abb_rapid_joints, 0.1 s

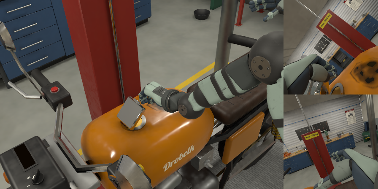R joints 144 68 78 128 55 16 32, 502 -190 1336, 55 76 -35, 82 -56 6, 81, tips 13 -10 103, 18 89 104, 3 90 105, -11 90 102. L joints 145 -6 6 112 12 37 11, 628 164 1121, 55 2 -83, -83 -2 -55, 0, tips 12 -34 105, 18 -42 105, 3 -41 105, -10 -42 102. Torso joints 791. Camera 105 602 1719, 60 -47 -64, -66 -75 -6
T_ROB_R: MoveAbsJ [144.5,68.4,77.8,128.2,55.5,15.9,31.5], vmax, fine, tool0;
T_ROB_R: g_MoveTo 80.6;
T_ROB_R: Set_thumb [12.5,-10.3,103.3];
T_ROB_R: Set_index [17.8,89.0,104.3];
T_ROB_R: Set_middle [3.3,89.6,105.3];
T_ROB_R: Set_ring [-10.6,89.9,102.2];
T_ROB_L: MoveAbsJ [144.6,-5.5,6.3,111.6,11.5,37.0,11.1], vmax, fine, tool0;
T_ROB_L: g_MoveTo 0.0;
T_ROB_L: Set_thumb [12.3,-34.0,104.8];
T_ROB_L: Set_index [17.9,-41.8,105.4];
T_ROB_L: Set_middle [3.5,-41.1,105.2];
T_ROB_L: Set_ring [-10.3,-42.4,102.3];
Set_torso [790.9];

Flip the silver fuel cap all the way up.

T_ROB_R: MoveAbsJ [144.5,68.3,77.8,128.2,55.5,15.9,31.6], vmax, fine, tool0;
T_ROB_L: MoveAbsJ [145.3,-2.6,2.8,111.6,6.3,36.8,6.1], vmax, fine, tool0;
T_ROB_L: Set_thumb [13.3,-37.1,103.7];
T_ROB_L: Set_index [17.5,-40.1,105.1];
T_ROB_L: Set_middle [3.6,-41.3,104.5];
T_ROB_L: Set_ring [-10.3,-42.9,102.3];
